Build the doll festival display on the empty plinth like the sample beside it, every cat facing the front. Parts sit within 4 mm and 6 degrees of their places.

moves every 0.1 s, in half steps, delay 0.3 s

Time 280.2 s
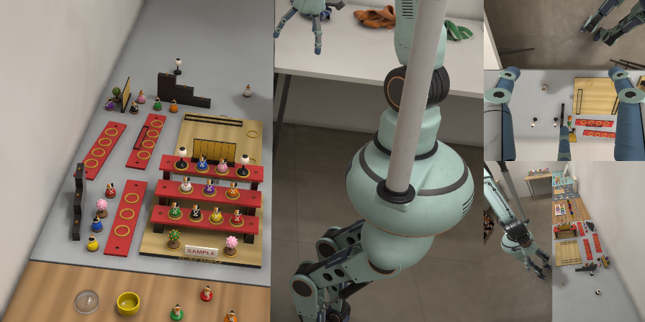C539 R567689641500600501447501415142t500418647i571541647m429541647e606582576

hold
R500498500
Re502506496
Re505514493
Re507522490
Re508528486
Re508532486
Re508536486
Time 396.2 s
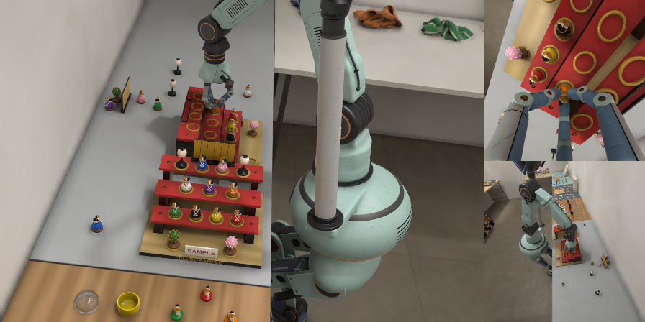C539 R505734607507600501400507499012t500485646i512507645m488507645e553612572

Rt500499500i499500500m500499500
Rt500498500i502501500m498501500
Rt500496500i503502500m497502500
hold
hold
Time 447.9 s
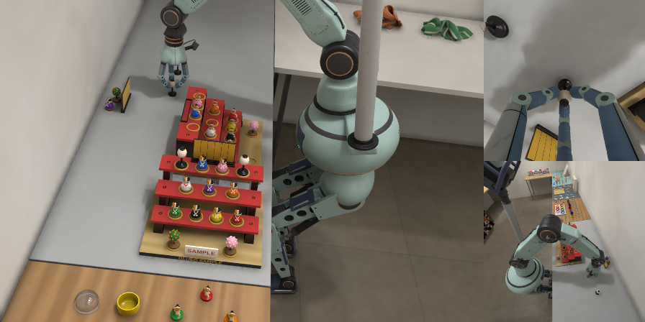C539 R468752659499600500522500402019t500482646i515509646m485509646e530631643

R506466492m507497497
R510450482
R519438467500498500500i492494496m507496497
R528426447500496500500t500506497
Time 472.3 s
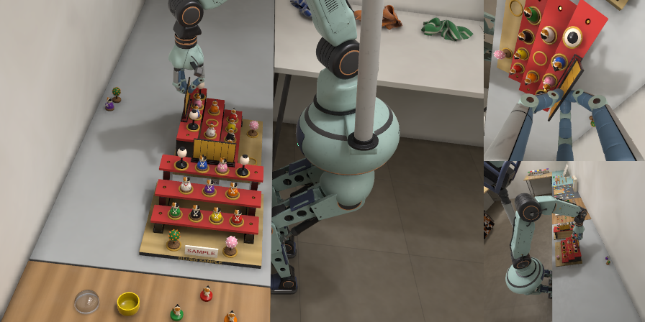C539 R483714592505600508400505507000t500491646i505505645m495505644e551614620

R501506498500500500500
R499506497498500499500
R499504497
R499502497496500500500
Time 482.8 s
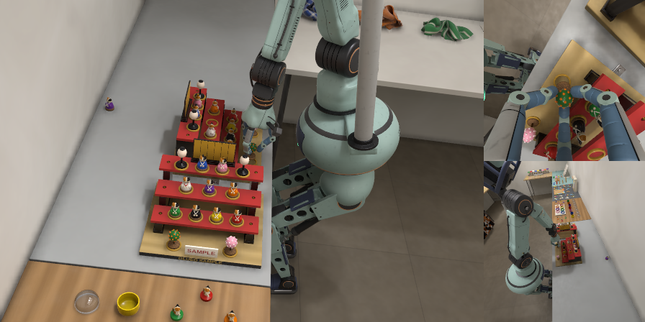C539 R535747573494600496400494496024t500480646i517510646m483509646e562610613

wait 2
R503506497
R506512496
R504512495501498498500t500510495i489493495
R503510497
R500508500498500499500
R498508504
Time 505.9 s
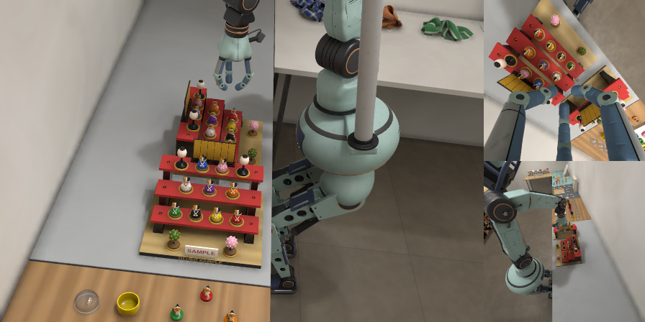C539 R514696576500600500521500402026t500479647i518510647m482510646e576604629

hold
hold
hold
hold
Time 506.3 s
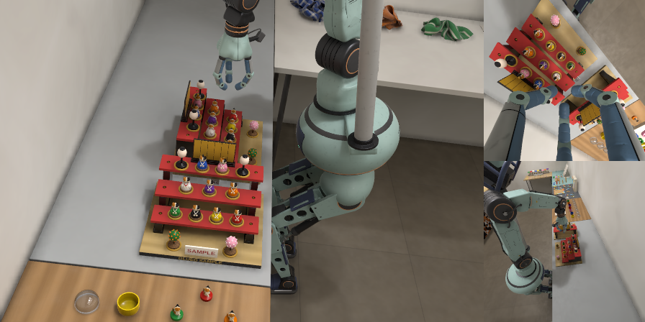C539 R514696576500600500521500402026t500479647i518510647m482510646e576604629

hold
hold
hold
hold
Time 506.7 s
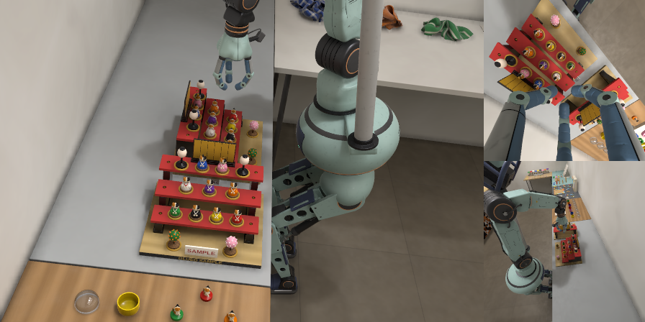C539 R514696576500600500521500402026t500479647i518510647m482510646e576604629

done
